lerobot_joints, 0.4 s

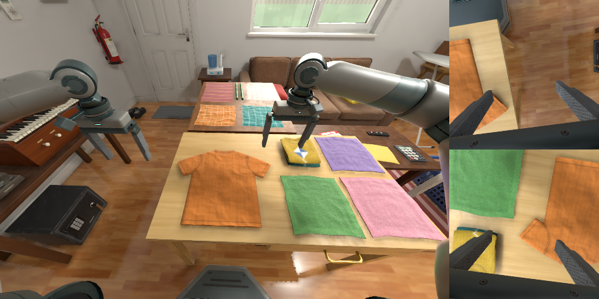R joints 95 42 -84 110 97 -98 69, 566 -199 965, 0 0 -100, 0 100 0, 128. L joints 98 66 -86 123 99 -98 58, 479 357 966, 0 0 -100, 0 100 0, 128. Torso joints 629. Base. Head 2 45. Camera 138 6 1356, 70 3 -71, 4 -100 0
{"right_j1.pos": 95.0, "right_j2.pos": 41.6, "right_j3.pos": -83.7, "right_j4.pos": 109.8, "right_j5.pos": 96.7, "right_j6.pos": -97.8, "right_j7.pos": 68.9, "right_grip.pos": 100, "left_j1.pos": 98.4, "left_j2.pos": 66.4, "left_j3.pos": -85.7, "left_j4.pos": 123.3, "left_j5.pos": 99.4, "left_j6.pos": -98.0, "left_j7.pos": 57.7, "left_grip.pos": 100, "t1.pos": 628.5, "forward.pos": 0.0, "left.pos": 0.0, "turn_left.pos": 0.0, "pan.pos": 2.3, "tilt.pos": 44.9}

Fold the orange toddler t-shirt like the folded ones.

{"right_j1.pos": 95.0, "right_j2.pos": 41.7, "right_j3.pos": -83.7, "right_j4.pos": 109.8, "right_j5.pos": 96.7, "right_j6.pos": -97.7, "right_j7.pos": 68.8, "right_grip.pos": 100, "left_j1.pos": 98.4, "left_j2.pos": 66.4, "left_j3.pos": -85.7, "left_j4.pos": 123.4, "left_j5.pos": 99.4, "left_j6.pos": -98.0, "left_j7.pos": 57.8, "left_grip.pos": 100, "t1.pos": 628.5, "forward.pos": 5.1, "left.pos": 9.2, "turn_left.pos": -0.2, "pan.pos": 2.3, "tilt.pos": 44.9}
